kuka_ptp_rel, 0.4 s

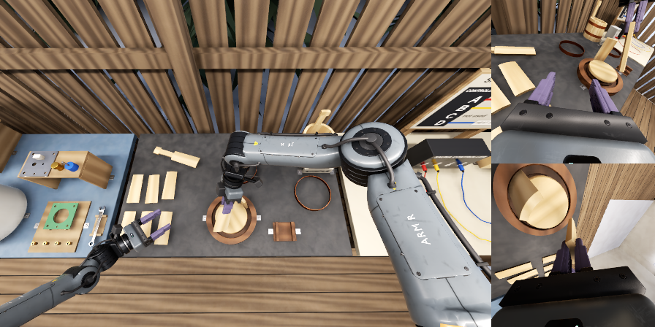R joints 84 1 -117 78 -54 33 64, 355 71 1014, -51 23 -83, -84 -33 42, 12. L joints -10 70 -59 93 25 35 -129, 326 324 936, 62 -72 -30, -73 -68 11, 66. Torso joints 684. Base. Head 0 66. Camera 219 0 1714, 41 0 -91, 0 -100 0

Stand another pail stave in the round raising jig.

R: PTP_REL {A1 8.32, A2 -2.84, A3 -7.59, A4 9.54, A5 1.07, A6 -6.72, A7 -17.93}
R: GRIP(0.0)
L: PTP_REL {A1 -5.94, A2 0.68, A3 0.46, A4 6.52, A5 5.96, A6 -18.02, A7 2.06}
